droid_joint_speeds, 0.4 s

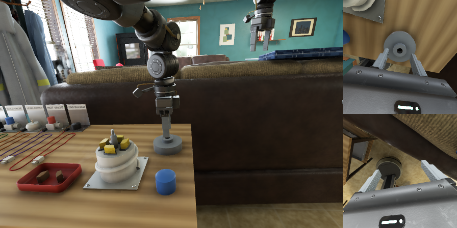R joints 139 39 -131 109 -73 32 151, 487 -335 316, 0 0 -100, 0 -100 0, 110. L joints 95 23 -111 97 -71 2 31, 528 185 71, 0 0 -100, 74 -68 0, 58. Torso joints 687. Camera 105 500 311, 74 -59 -33, -64 -77 -5

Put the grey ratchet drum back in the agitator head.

[0.00, 0.00, 0.00, 0.00, 0.00, 0.00, 0.00, 0.00, -0.11, -0.02, -0.03, -0.07, 0.06, -0.08, -0.05, 0.48, 0.000]
